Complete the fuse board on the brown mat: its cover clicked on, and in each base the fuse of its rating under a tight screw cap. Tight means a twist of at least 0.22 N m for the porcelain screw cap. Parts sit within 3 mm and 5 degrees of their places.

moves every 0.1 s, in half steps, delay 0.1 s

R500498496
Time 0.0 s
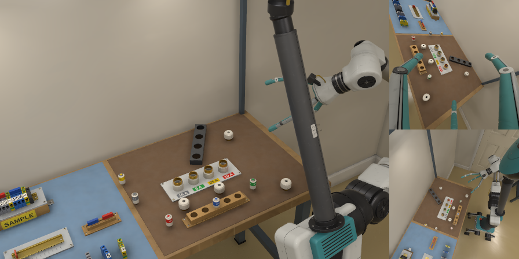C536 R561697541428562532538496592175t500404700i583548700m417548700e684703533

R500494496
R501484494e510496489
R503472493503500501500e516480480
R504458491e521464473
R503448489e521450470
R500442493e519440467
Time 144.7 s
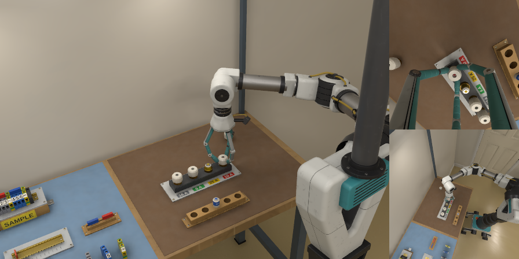C536 R517758559500600500438500422030t500479699i522501698m487518698e606691558

R496496498500520500500i471509492m511467490
Rt500519494i472511493
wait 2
Rt500509497i488500497m508487496
Rt500499500i500499500m501500500
Ri501500500m499500500
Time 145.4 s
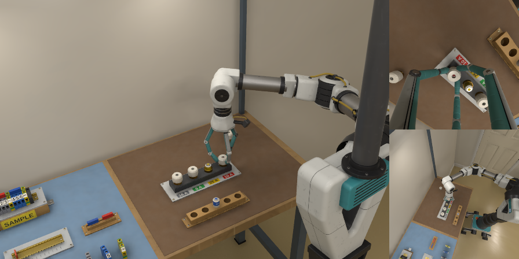C536 R517758558500600500427500431029t500479699i519502698m487518698e606692557

R497492499500498500500t500499500i500502500m497500500
R500464504500484500500t500499500i500502500m497500500
R501432513500468500500t500498500i500502500m497501500
R508408542500440500500t500492500i504508500m492500501
R517410572502414499500t500493500i504510501m491498501
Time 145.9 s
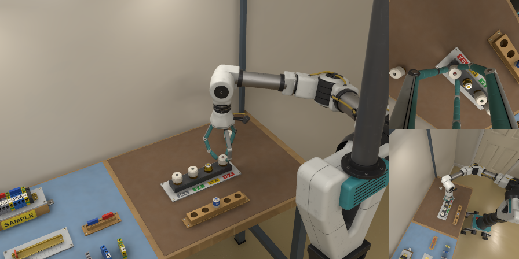C536 R517754559500600500433500426036t500476699i523503698m485520698e605690558

R523438604500394500500i503509501m492497501
R528470624500382500500i501505500m495497500
R528506631500378500500i500503500
R528528631503376501500
R526550625503382501500
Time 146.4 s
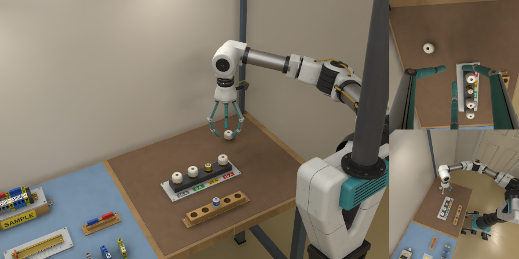C536 R521743581500600499500499400048t500469699i527514699m474516699e607681560

R524560617503392501500
R520566592503418501500
R514562564503444501500
R509540532503470501500
R503518512
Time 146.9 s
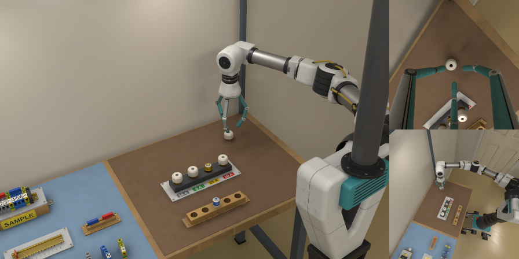C536 R526755604500600499565499424049t500469699i526515699m474516699e604683559

hold
hold
hold
hold
hold
R494514499
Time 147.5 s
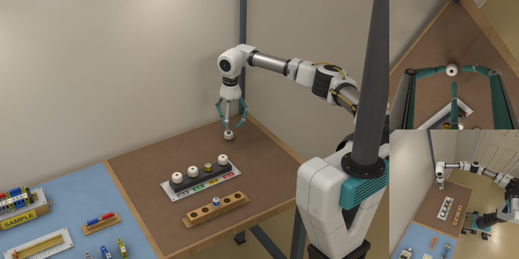C536 R527758606500600500569500428049t500469699i526515699m474516699e603684558

R488534500
R487546499
R492546498
R496530498
hold
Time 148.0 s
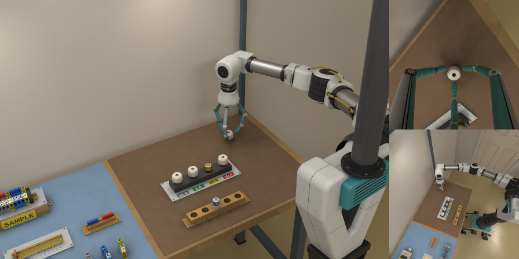C536 R525766606500600500569500428049t500469699i526515699m474516699e600686557

hold
R500498496
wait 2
Rt500505500i496498500m504497500
Rt500510500i491495500m509494500
Rt500501500i499499500m501499500
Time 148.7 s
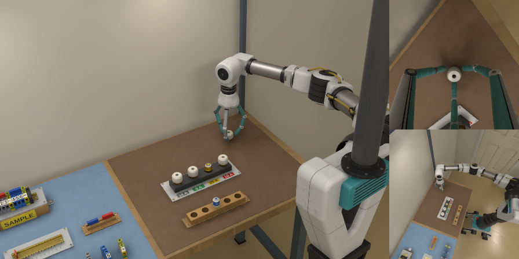C536 R525767606500600500569500428047t500470699i526515699m474515699e600687557

Rt500505499i492495498m508495498
R501496497500498500500t500513497i484491495m516491495
Rt500521494i475486491m525485491
hold
R499494494500496500500i477487491m523487491
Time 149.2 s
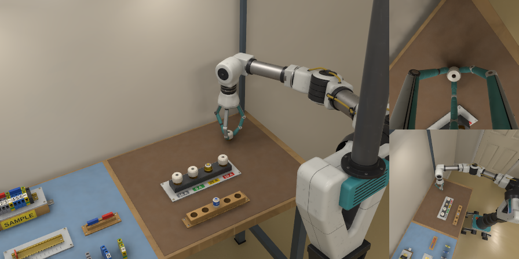C536 R525767606500600500570500428030t500478699i518511698m481511699e600687557

R493476481500476500500i477486491
R486456462500450500500
R479446444500416500500
R476448432500390500500
R473458430500374500500
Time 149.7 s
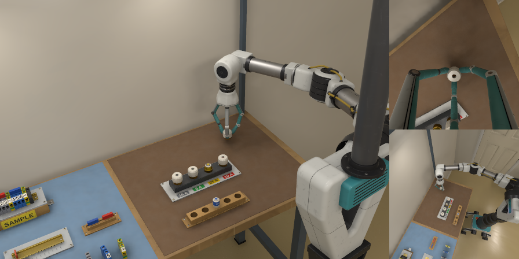C536 R523762602500600500585500448030t500479698i518511698m482511698e602685558

R474464432500368500500
R475468433500366500500
R476470435500366500500
R477474434500366500500
R476478435500366500500
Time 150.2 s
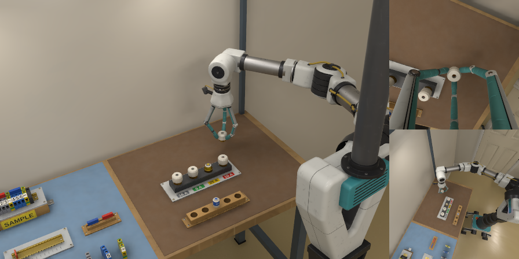C536 R517754588500600500592500540030t500479698i518511698m482511698e602682559

R476478435499366498500
R476478435499366498500
R475480433497368499500
R475482433498368501500
R474484432498366501500
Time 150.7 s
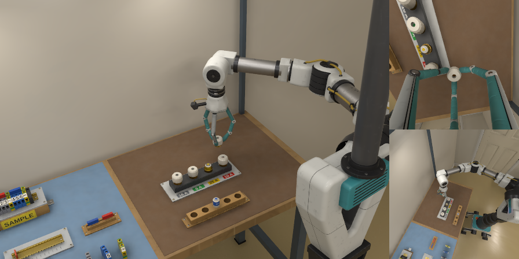C536 R512750574500600500517500599030t500479698i518511698m482511698e600680558

R474484429500366500500
R471488424500366500500
R470492422500370500500
R472506425500390500500
R476516435500416500500
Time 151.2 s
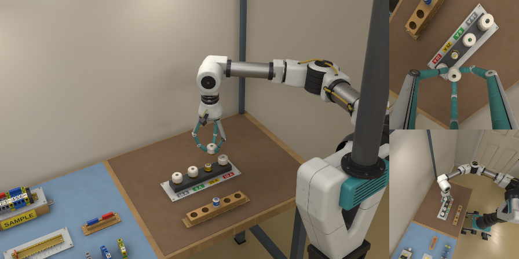C536 R506748558500600500422500562030t500479698i518511698m482511698e594678557

R484516456500450500500
R492508476
Rt500516495i476487491m524487491
hold
hold
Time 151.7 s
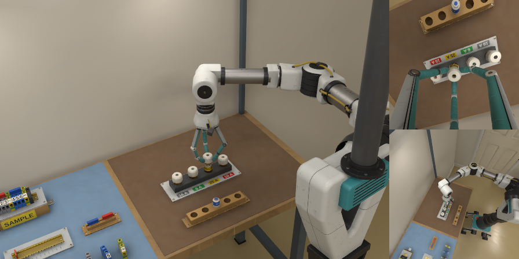C536 R503750551500600500407500536030t500479698i518511698m482511698e592679556

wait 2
R501506497
R500516496502500499500
R500524496
R500526496
R501526497
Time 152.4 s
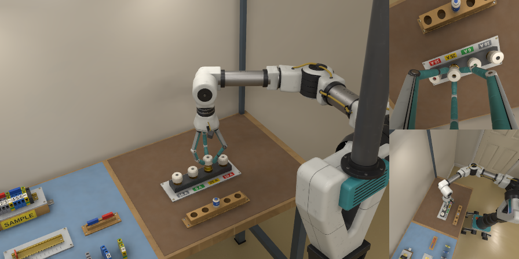C536 R503753551500600500407500537030t500479698i518511698m482511698e592681556

R501524497
R499516498501508502500
R499508498501522502500
R501502497500560500500
R501502497500602500500
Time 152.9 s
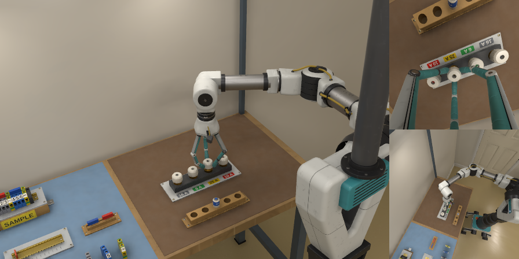C536 R503757551500600501410500543030t500479698i518511698m482512698e592683556

R499502498500632500500
R501502497500644500500
R501502497500646500500
R501502497500646500500i476488491
R501502497500648500500
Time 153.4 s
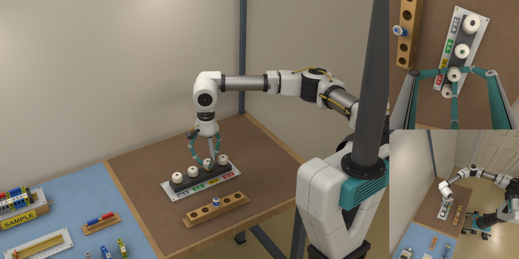C536 R503757551500600500493500600030t500479698i519511698m482512698e592685556

R501500497500648500500
R501500497499648498500
R501500497499648498500
R501500497500646500500
R501500497502646499500
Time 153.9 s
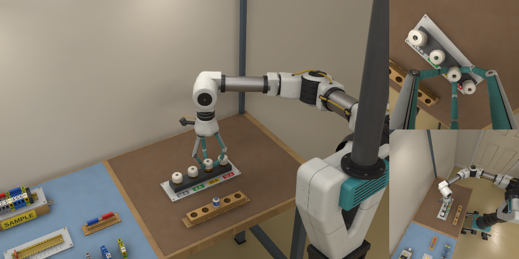C536 R503757551500600499579501562030t500479698i519511698m482512698e592687555

R501500497500646500500
R501500497500646500500t500515496i475489491m523486491
R501500497500646500500
R501500497500646500500e500524496
R501500497499646498500
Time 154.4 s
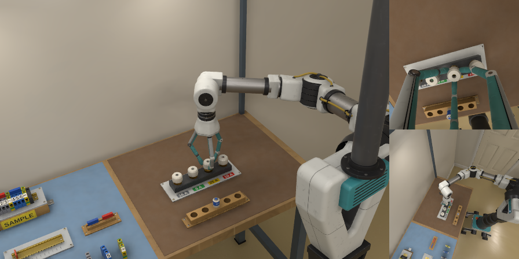C536 R503757551499600499592501460030t500479698i518511698m482511698e593689555

R500500496499646498500
R500500496500646500500
R500500496500648500500
R500500496500648500500
R501500497500646500500
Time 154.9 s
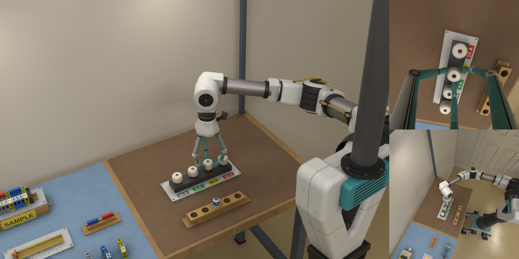C536 R503758551499600500508500400030t500479698i518511698m482511699e593694554

R500500496500646500500
R501500497500646500500
R500500496500646500500
R501498497500638500500
R500498496500598500500
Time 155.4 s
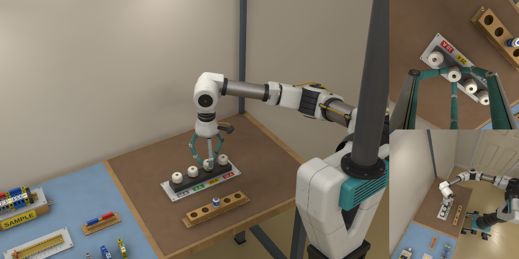C536 R503758551500600501411500454030t500479698i518511698m482511699e592698552

R501498497500552500500
R501498497500518500500
hold
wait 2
R499498498500498500500t500507498i488493496m513493496
R499498498500488500500t500499500i500500501m500500501
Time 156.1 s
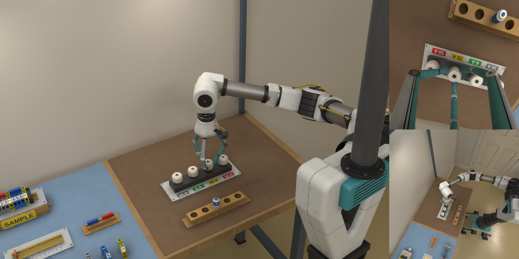C536 R503758551500600501403500475030t500479698i518512698m481511699e591699552

R499498498500448500500i501500500m499500500
R499498498500402500500t500499500i501501500m499501500
R499500498499370498500t500498500i502500499m499502499
R499498498499356498500
R499498498500352500500i501500500
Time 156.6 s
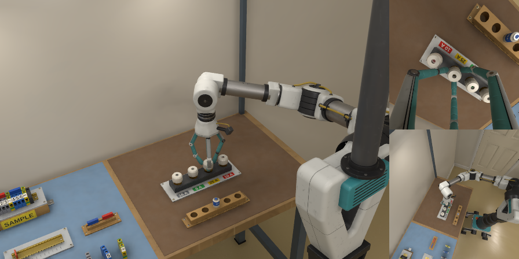C536 R503758551500600500424500435035t500477698i520513699m479512699e592697553

R499496498500352500500t500499500i502501500m498501500
R501498497500352500500
R499496498500352500500t500498501i502500501
R501498497500352500500m499500501
R501498497500350500500
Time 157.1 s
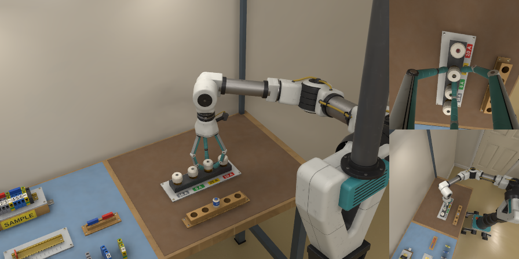C536 R503758551500600500522500402040t500475699i522514699m477514699e592693554

R501496497500350500500t500499500
R499498498500350500500
R501498497500352500500
R499498498501352502500
R500496496501352502500
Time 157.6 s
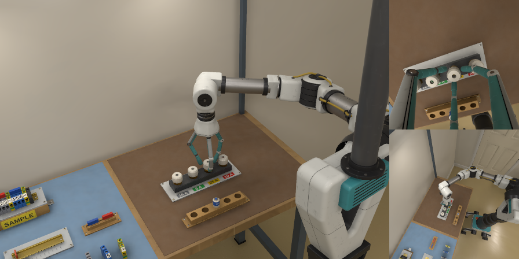C536 R503758551500600500597500475042t500473699i523513700m476514700e592689555

R500496496500352500500
R500498496500352500500
R499498498500352500500
R499498498500350500500
R501498497500350500500
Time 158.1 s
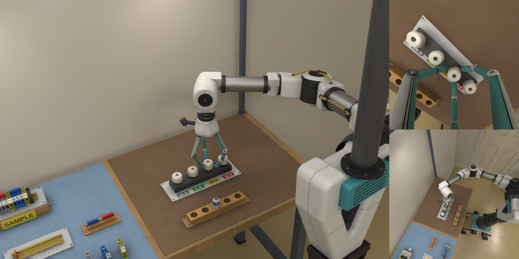C536 R503758551500600500567500575042t500473699i523513700m476514700e592686556

R499496498500350500500
R499496498500352500500
R499496498500352500500
R500498496500352500500
R500498496500352500500
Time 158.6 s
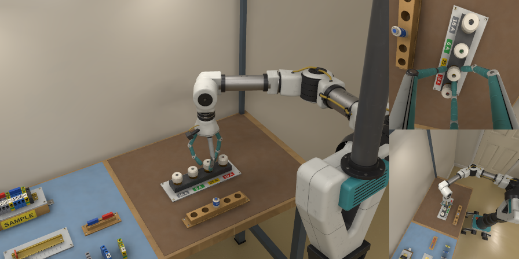C536 R503757551500600500464500593042t500473699i523513700m476514700e592684556

R501498497500358500500
R501498497500400500500
R499498498500446500500
hold
hold
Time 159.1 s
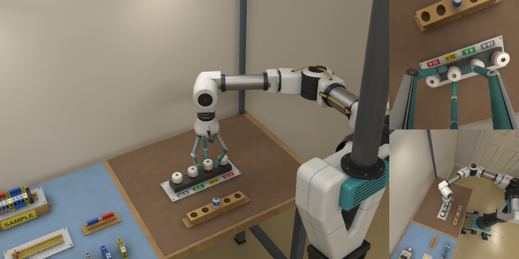C536 R503758551500600500406500533042t500473699i523513700m476514700e592682556

hold
hold
R501496497502502499500t500504500i496497500m505497500
R501498497502504499500
R500498496500508500500t500504500i495498500m505497500
R501498497500514500500t500504500i499500500m503498500
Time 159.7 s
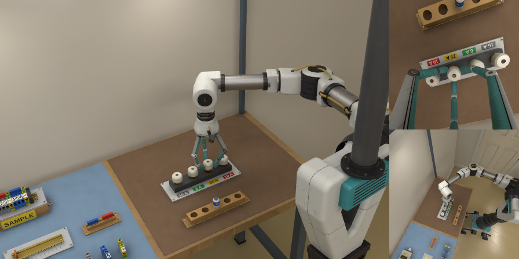C536 R503757551500600500405500532034t500476699i521511700m480512700e592682556

R501498497500532500500t500502500i496498499m504497499
R501498497500554500500t500509497i487492495m514492495
R500498496500586500500t500516494i477487491m522486491
R500498496500614500500t500518494i474486490m524484490
R500498496500634500500i474487490
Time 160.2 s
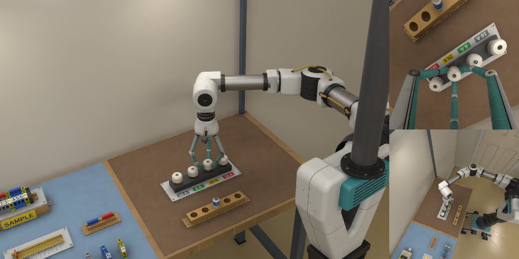C536 R503758551500600500424500564030t500479698i519510699m482511699e592683556

R501498497500642500500
R501498497500644500500e501518497
R501498497500644500500
R500496496500644500500
R501498497500642500500
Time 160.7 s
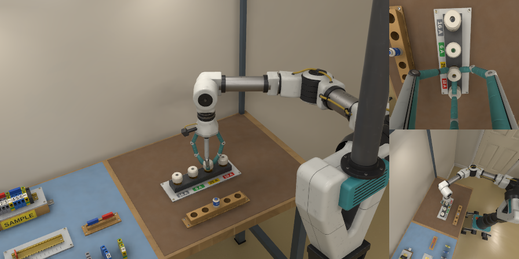C536 R503758551500600499517501599030t500479698i519510699m482511699e592685556

R501498497500642500500
R501498497500644500500
R501496497500644500500
R499496498500644500500
R501496497502644499500i475488491
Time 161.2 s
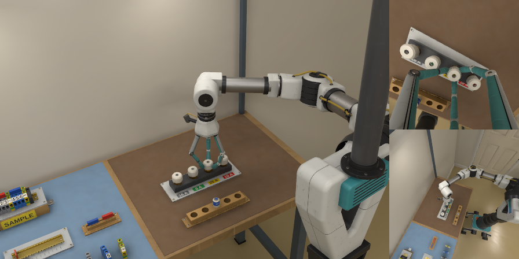C536 R503758551499600499594501534030t500479698i519510699m482511699e593688555

R500498496502644499500
R500498496500644500500
R501496497500644500500
R501496497500644500500
R501496497500644500500
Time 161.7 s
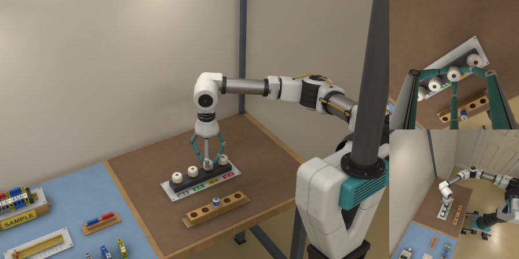C536 R503758551500600500576500435030t500478698i519510699m482511699e592690555

R501498497500644500500
R501496497500642500500
R501496497500642500500
R501496497500644500500e496524493
R500496496500644500500
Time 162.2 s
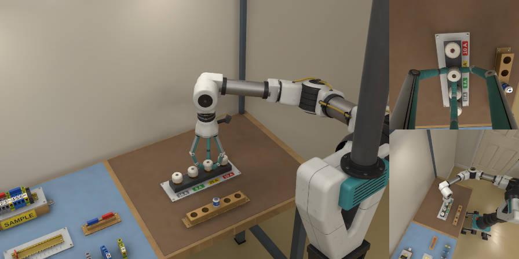C536 R503758551500600500481500402030t500479698i518511699m482511699e592694554

R500496496500644500500
R500496496500644500500
R500496496500636500500
R501496497500596500500
R501496497499552498500m525485490
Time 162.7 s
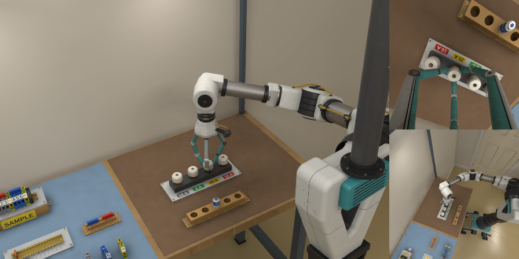C536 R503758551500600500406500466030t500479698i518511699m481511699e592699552

hold
hold
hold
hold
R502496496502496499500t500508498i488494496m513493496
R502496496502488499500t500501500i500500501m500500501
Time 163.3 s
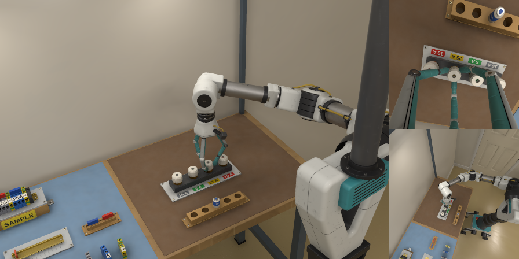C536 R503758551500600500402500480030t500479698i518511699m482511699e591700552

R501496497500446500500t500499500i501500500m499500500
R501496497500402500500t500498500i502500500m499500500
R499498498500368500500t500498500i502500499m500501499
R501498497500356500500t500497500i502501500m499502500
R501498497500352500500i502501500m500502499
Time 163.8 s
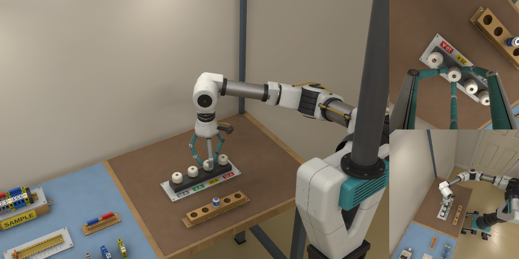C536 R503758551500600500429500430036t500476699i521512699m478512700e592697553

R501498497500350500500t500500499
R501498497500350500500t500501500m498501500
R499496498500350500500t500499501i501500500
R499496498500350500500
R501498497500350500500
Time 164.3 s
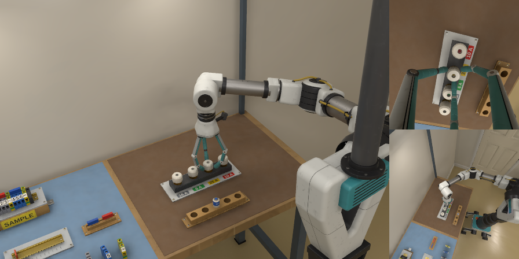C536 R503758551500600500530500405040t500474699i523513699m477514700e592693554

R499498498500350500500t500499500
R501498497500350500500
R501498497500352500500i501501500
R501496497500352500500
R498496497500350500500
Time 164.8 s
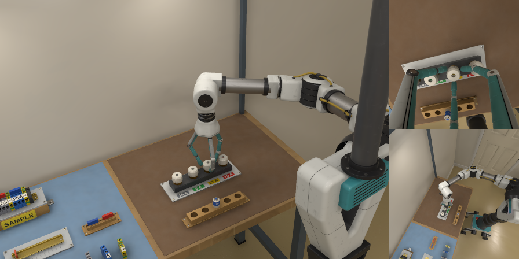C536 R504758551500600500599500484042t500473699i523513699m476514700e592689555

R498496497500350500500
R498498497500350500500
R499498498500350500500
R501498497500350500500
R501498497500350500500
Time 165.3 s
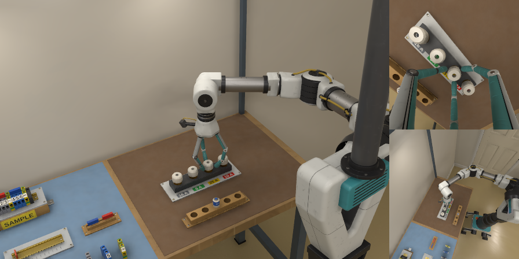C536 R503758551500600500559500581042t500473699i524514699m476514700e592686555

R501496497500350500500
R501498497500350500500
R499498498500352500500
R498498497500352500500
R499496498500350500500
